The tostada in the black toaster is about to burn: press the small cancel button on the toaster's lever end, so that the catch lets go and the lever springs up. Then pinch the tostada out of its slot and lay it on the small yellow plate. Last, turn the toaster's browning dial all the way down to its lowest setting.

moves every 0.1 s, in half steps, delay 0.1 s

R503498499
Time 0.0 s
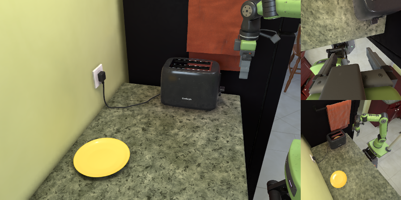C531 R585614486500600500528500596094e622543433

R505504504501500503500
R506512511502500510500
R510524520505500518500
R515536529508500526500
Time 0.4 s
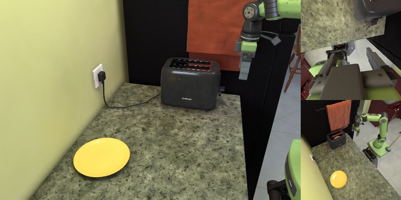C531 R586617488493600502528500596094e624543434

R517548539509500533500
R518556546511500538500
R518564550512500541500
R518570552513498543500
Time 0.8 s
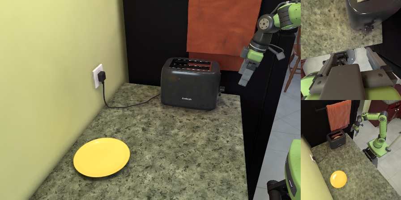C531 R589630498467594509527500596094e629544440

R513580552513500543500
R507590552513500543500
R501590545512500536500
R498580537509500528500
